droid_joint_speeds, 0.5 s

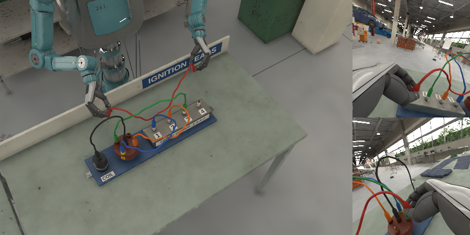R joints 15 26 -24 116 -19 -70 117, 548 -247 231, 76 34 -56, 43 -90 4, 11, tips 14 33 124, 21 59 125, 4 59 124. L joints 32 56 -46 108 30 -28 99, 538 201 232, 32 -77 -56, -93 -36 -3, 11, tips 14 -32 124, 20 -58 125, 4 -56 124. Torso joints 420. Base. Camera 1339 -439 1390, -45 30 -84, 54 84 2

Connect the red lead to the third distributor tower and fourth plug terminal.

[0.05, -0.47, -0.19, -0.33, -0.94, -0.10, 0.67, 1.00, 0.000, -0.004, 0.002, 0.000, 0.004, 0.002, 0.000, 0.002, 0.002, -0.36, -0.36, 0.38, -0.04, -0.53, 0.14, 0.39, 1.00, 0.000, 0.000, 0.000, 0.000, 0.000, 0.000, 0.000, 0.000, 0.000, 0.001, 0.000, 0.000, 0.000]
